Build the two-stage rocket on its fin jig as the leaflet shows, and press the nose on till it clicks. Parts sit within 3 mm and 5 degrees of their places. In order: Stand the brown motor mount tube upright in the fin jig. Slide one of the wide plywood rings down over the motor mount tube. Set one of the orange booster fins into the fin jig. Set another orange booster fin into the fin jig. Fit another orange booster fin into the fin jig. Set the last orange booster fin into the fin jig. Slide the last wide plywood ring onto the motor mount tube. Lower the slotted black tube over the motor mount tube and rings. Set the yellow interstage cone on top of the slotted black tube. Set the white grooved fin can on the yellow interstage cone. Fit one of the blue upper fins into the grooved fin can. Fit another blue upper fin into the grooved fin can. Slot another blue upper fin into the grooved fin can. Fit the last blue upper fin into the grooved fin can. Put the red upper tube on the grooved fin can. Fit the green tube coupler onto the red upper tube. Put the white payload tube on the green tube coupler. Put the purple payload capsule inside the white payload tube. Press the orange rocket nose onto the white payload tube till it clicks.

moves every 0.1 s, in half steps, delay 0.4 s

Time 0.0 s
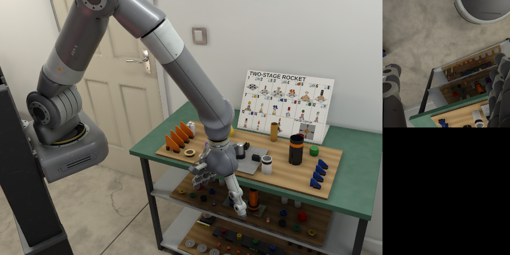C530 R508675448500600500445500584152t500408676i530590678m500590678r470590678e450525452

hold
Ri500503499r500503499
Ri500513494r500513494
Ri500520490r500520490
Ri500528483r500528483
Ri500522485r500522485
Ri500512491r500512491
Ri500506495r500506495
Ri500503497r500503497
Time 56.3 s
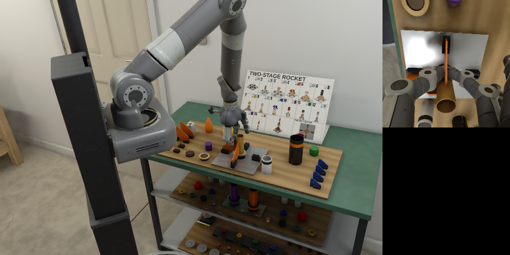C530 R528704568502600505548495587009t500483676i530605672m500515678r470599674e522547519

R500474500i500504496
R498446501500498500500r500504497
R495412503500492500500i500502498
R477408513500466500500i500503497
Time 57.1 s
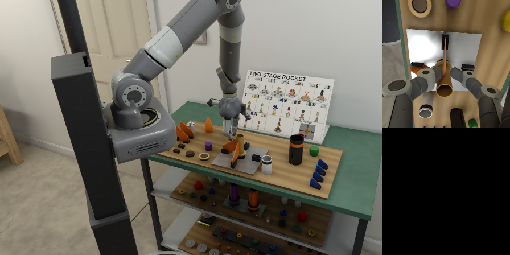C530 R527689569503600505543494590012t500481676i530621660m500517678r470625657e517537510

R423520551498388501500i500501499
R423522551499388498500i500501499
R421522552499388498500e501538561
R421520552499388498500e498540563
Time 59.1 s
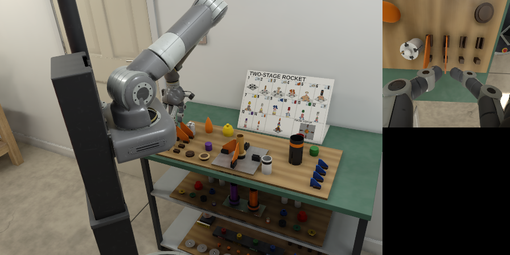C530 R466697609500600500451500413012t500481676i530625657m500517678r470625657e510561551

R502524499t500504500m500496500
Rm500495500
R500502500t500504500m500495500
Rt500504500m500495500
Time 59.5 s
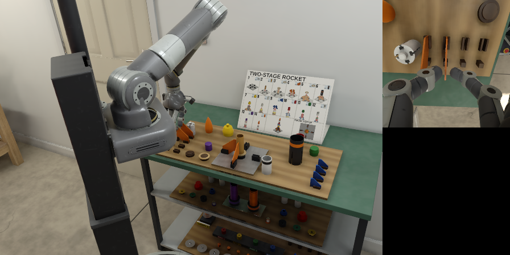C530 R466703609500600500451500413012t500481676i530625657m500517678r470625657e510565554

Rt500504500m500495500
Rt500504500m500495500
Rt500501500m500497499
Rt500504498i500497503m500492496r500496503
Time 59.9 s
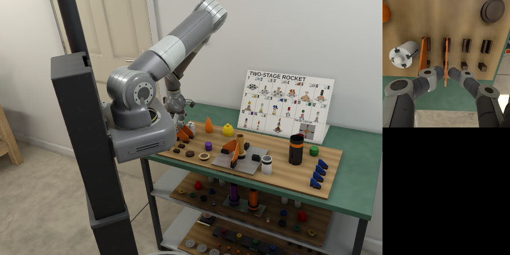C530 R466707610500600500451500413004t500485676i530625657m500512678r470625657e510567555

Rt500507496i500493506m500487493r500493506
Rt500509496i500493506m500486493r500493506
R500498500t500509496i500492506r500492506
R500484500i500492506m500486494r500492506
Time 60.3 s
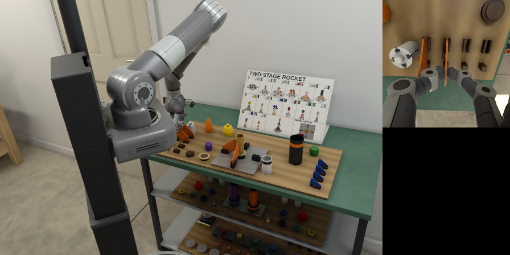C530 R466707610500600500451500413000t500487676i530624657m500509678r470624658e510567555

R504468498500506500500i500492506r500492506
R519458489500536500500i500492505r500492505
R540458481500568500500i500492505r500492505e521468459
R553466476498592501500i500492505r500492505e526472452
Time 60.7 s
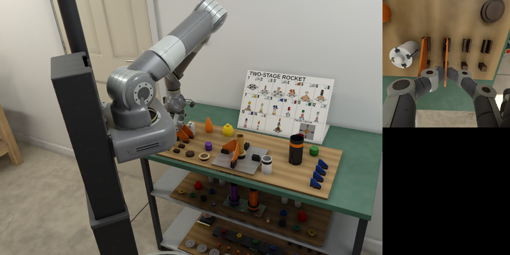C530 R466705610500600500451500413000t500487675i530615665m500508678r470614665e510566554

R560474472499604503500i500492505r500492505e525474450
R560476472499608503500e523472451
R560476472499610503500e520472450
R561478469499608503500
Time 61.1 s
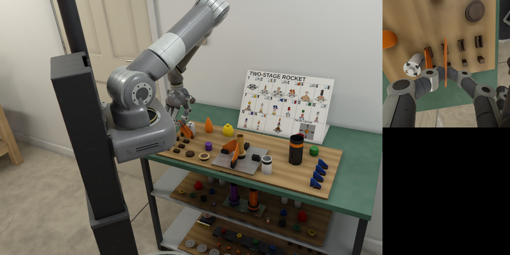C530 R474697606500600500417500444000t500487675i530605671m500508678r470605671e513559546

R561478469499608503500
R560476472499608503500
R560476472499608503500e504470454
R562478471501608502500e501470456
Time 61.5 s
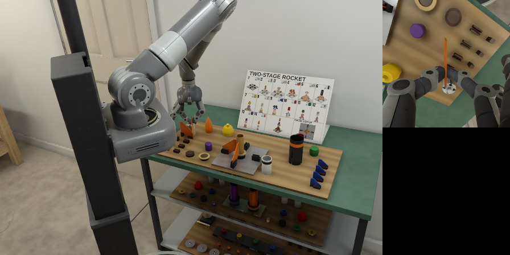C530 R487692599498600501403498524000t500487675i530600675m500508678r470599675e518553535

R561478469501608502500e494466460
R559476470501608502500e488464466
R558476473502608499500e484464470
R560478472502608499500
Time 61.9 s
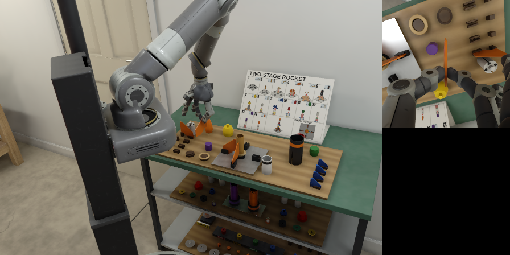C530 R500687593498600503453496588000t500487675i530600675m500508678r470599675e518546525

R559478470503608501500
R560478472502608499500
R560476472502610499500
R558476473502608499500e477476495
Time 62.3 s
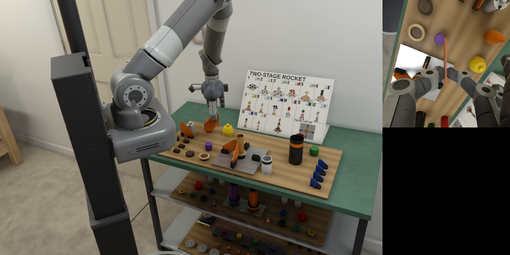C530 R513681586502600505533495594000t500487675i530600675m500508678r470599675e515538518

R558478473499608498500e480482497
R560482472499608498500e482488505
R556494474501604497500e488494511
R548528478501584497500e507516526
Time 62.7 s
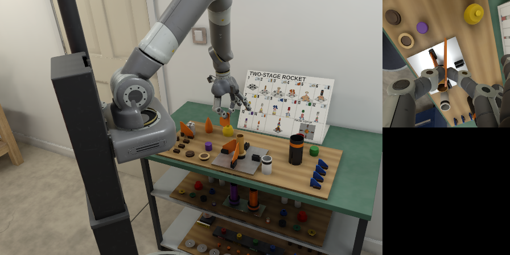C530 R525677581506600504588493547000t500487675i530600675m500508678r470599675e510533516

R533562486499560498500e521536539
R518564492499532498500
R504546498499510498500
R497520499
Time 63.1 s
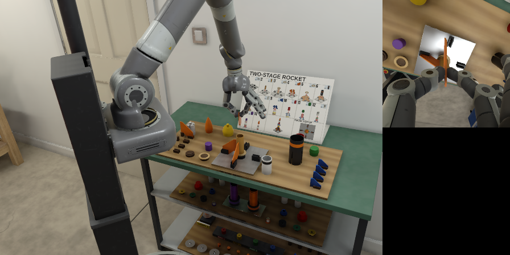C530 R538676574508600499593492464000t500487675i530600675m500508678r470599675e508531518

hold
R500500500
hold
R499502498
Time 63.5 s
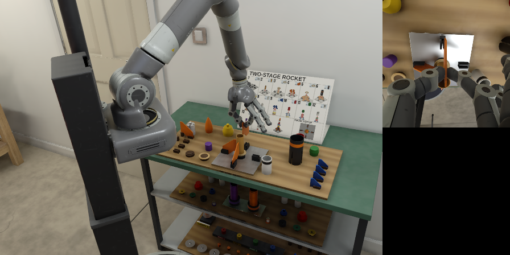C530 R541687573508600496587491451000t500487675i530600675m500508678r470599675e511537524

R498512496501500502500
R496526493
R495540491502500504500
R492546490
R497538490501500502500
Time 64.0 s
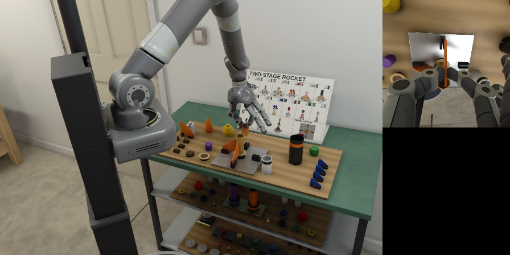C530 R541688573508600497587492451000t500487675i530600675m500508678r470599675e512538524

R498526496
R500524500
R499526498
R500526500
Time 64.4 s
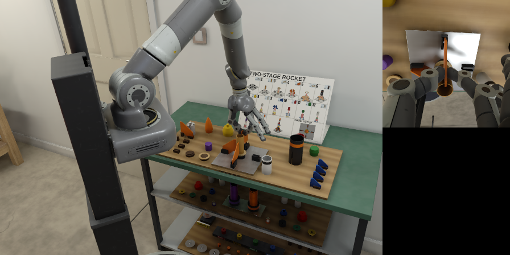C530 R539697571505600497587494451000t500487675i530600675m500508678r470599675e515543526

R500522500
R500512500
hold
hold
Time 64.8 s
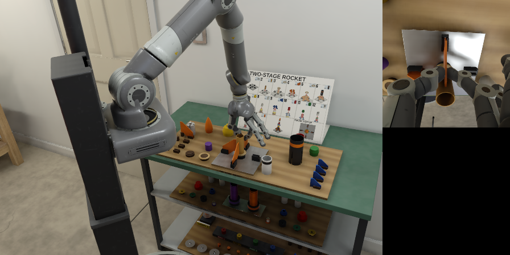C530 R539702571505600498587494451000t500487675i530600675m500508678r470599675e517547529

Rt500507498i500499500m500490496
Rt500502499m500496499
Rt500499500i500501500m500501500
Rt500498500i500501500m500502500
